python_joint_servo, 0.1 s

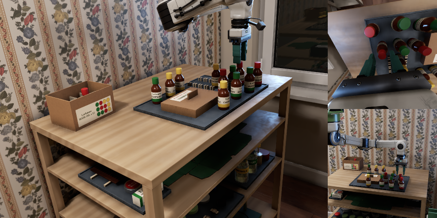R joints 10 72 84 85 -71 -94 -97, 628 -424 118, 0 0 -100, -8 100 0, 42. Torso joints 440. Base. Camera 50 644 412, 64 -67 -38, -74 -66 -8
arm.servo_j([0.170, 1.259, 1.464, 1.479, -1.247, -1.644, -1.696])
arm.gripper.move(0.042)
torso.move(0.440)
base.move(0.000, 0.000, 0.000)

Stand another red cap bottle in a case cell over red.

arm.servo_j([0.169, 1.239, 1.489, 1.464, -1.229, -1.613, -1.689])
